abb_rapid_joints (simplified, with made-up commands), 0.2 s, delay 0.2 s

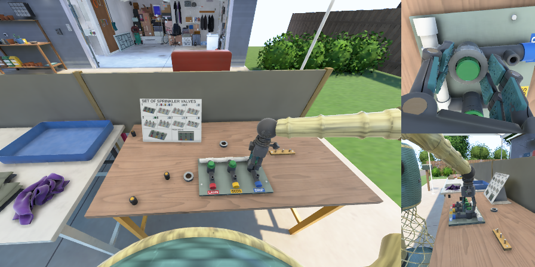R joints 126 58 41 127 -86 -66 169, 574 -291 80, 0 -1 -100, -95 32 0, 52. Torso joints 609. Base. Head 0 41. Camera 135 -1 666, 76 -1 -65, -1 -100 0
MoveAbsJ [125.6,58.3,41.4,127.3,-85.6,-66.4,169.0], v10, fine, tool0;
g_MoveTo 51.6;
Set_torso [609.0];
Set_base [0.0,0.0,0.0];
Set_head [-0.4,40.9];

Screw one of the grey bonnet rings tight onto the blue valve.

MoveAbsJ [125.8,58.3,41.2,127.3,-85.7,-66.3,160.4], v10, fine, tool0;
g_MoveTo 66.6;
